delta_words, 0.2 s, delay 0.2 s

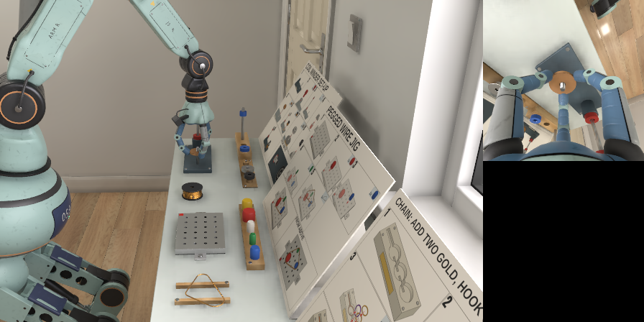R -116 544 1315, 0 100 0, -49 0 87, 36, tips 0 -27 146, 23 13 145, -22 13 145. Base. Camera 1357, 1 40 92, 100 -2 0

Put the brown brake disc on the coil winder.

R down 10 close 15t500510496i487491494m511491495 B500500500
